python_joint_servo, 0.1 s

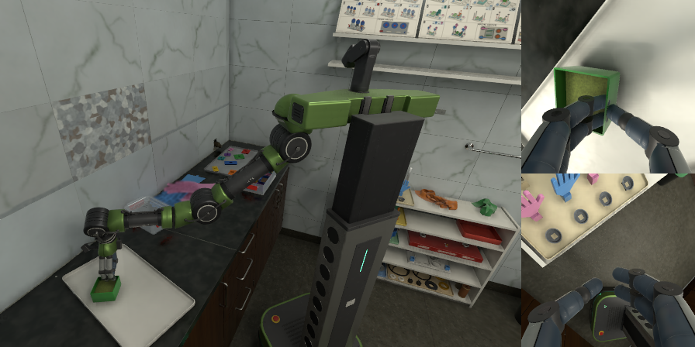R joints 45 27 99 15 -109 125, 440 -605 139, -29 -21 -94, -92 -23 33, 12, tips 0 -15 145, 12 14 147, -12 14 146. L joints 83 48 47 20 -98 82, 157 866 49, -32 10 -94, 90 -29 -34, 0, tips 0 6 144, 12 -6 146, -12 -7 146. Torso joints 637. Base. Camera -691 725 866, 79 -40 -46, -43 -90 6
right.servo_j([0.782, 0.469, 1.725, 0.269, -1.896, 2.175])
right.gripper.move(0.012)
right.move_thumb(0.000, -0.015, 0.145)
right.move_index(0.012, 0.014, 0.147)
right.move_middle(-0.012, 0.014, 0.146)
left.servo_j([1.440, 0.832, 0.817, 0.350, -1.705, 1.431])
left.gripper.move(0.000)
left.move_thumb(0.000, 0.006, 0.144)
left.move_index(0.012, -0.006, 0.146)
left.move_middle(-0.012, -0.007, 0.146)
torso.move(0.637)
base.move(0.000, 0.000, 0.000)

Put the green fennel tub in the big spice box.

right.servo_j([0.782, 0.472, 1.727, 0.270, -1.900, 2.176])
right.gripper.move(0.013)
right.move_thumb(0.000, -0.016, 0.146)
right.move_index(0.012, 0.013, 0.146)
left.servo_j([1.440, 0.831, 0.829, 0.349, -1.713, 1.434])
left.move_thumb(0.000, -0.019, 0.128)
left.move_index(0.012, 0.016, 0.133)
left.move_middle(-0.012, 0.015, 0.134)
